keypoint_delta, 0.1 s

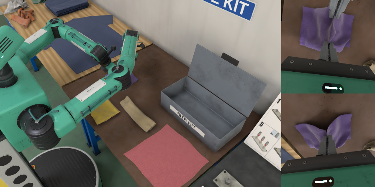R -109 940 1149, -20 96 -18, 66 0 -75, 3. L -176 937 1093, 30 92 26, 66 0 -75, 4. Base. Camera 1012, -1 71 70, 100 2 0

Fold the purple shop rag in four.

R497479501497500503503500496 L497478501496500502503500496 B500500500
